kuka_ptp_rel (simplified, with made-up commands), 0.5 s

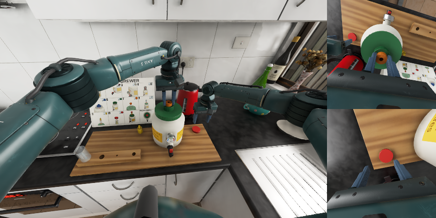R joints 89 42 -101 74 92 -78 33, 555 -281 89, 1 0 -100, 1 100 0, 69. L joints 101 -9 -90 48 -80 96 -123, 525 -79 253, 1 0 -100, 0 100 0, 29. Torso joints 491. Base. Camera 114 -9 533, 79 -9 -61, -11 -99 0

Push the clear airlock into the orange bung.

R: PTP_REL {A1 -0.01, A2 0.09, A3 -0.03, A4 0.21, A5 -0.07, A6 0.08, A7 0.13}
L: PTP_REL {A1 0.71, A2 0.35, A3 0.37, A4 0.57, A5 0.10, A6 0.18, A7 0.39}
L: GRIP(43.7)
